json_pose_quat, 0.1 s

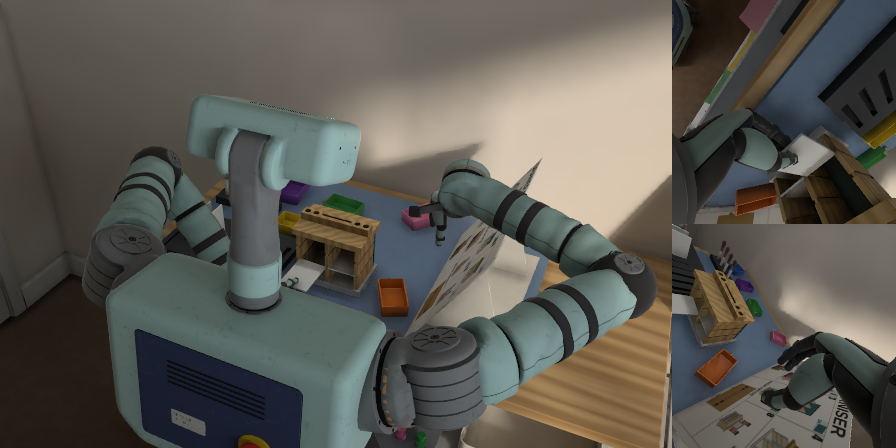R 541 -92 1041, 8 4 -100, 90 42 9, 40, tips 13 13 105, 18 66 106, 3 66 105. L 495 191 839, 100 -6 0, 0 6 100, 0, tips 12 -33 105, 18 -44 105, 4 -46 105. Base. Camera -504 -352 1799, 75 33 -58, 42 -91 2
{"right": {"position": [0.541, -0.092, 1.041], "rotation": [0.022, 0.535, 0.844, 0.039], "gripper": 0.040, "thumb": [0.013, 0.013, 0.105], "index": [0.018, 0.066, 0.106], "middle": [0.003, 0.066, 0.105]}, "left": {"position": [0.495, 0.191, 0.839], "rotation": [0.530, 0.498, 0.500, 0.470], "gripper": 0.000, "thumb": [0.012, -0.033, 0.105], "index": [0.018, -0.044, 0.105], "middle": [0.004, -0.046, 0.105]}, "base": [0.000, 0.000, 0.000]}

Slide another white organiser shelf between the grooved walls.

{"right": {"rotation": [0.022, 0.535, 0.844, 0.038], "gripper": 0.041, "index": [0.018, 0.066, 0.105], "middle": [0.004, 0.067, 0.105]}, "left": {"position": [0.498, 0.189, 0.840], "rotation": [0.523, 0.492, 0.507, 0.477], "thumb": [0.014, -0.043, 0.101], "index": [0.017, -0.037, 0.103], "middle": [0.004, -0.042, 0.103]}}
